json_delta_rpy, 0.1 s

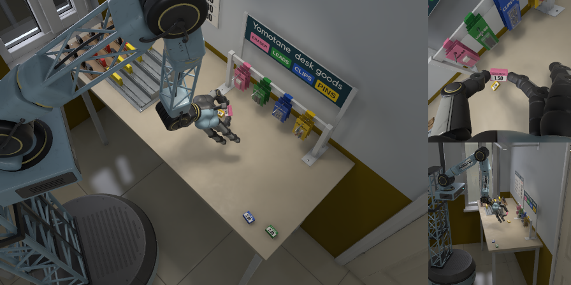R 677 51 996, 75 20 -63, -18 -85 -49, 34, tips 0 -32 176, 30 107 170, 0 26 178, -30 106 171. Base. Camera 303 -620 2087, 23 45 -86, 92 -39 4

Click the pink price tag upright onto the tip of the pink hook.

{"arm": {"position": {"x": 4.8, "y": 11.5, "z": 3.0}, "rotation": {"roll": -3.0, "pitch": -4.9, "yaw": 3.5}, "grip": 0.13}}
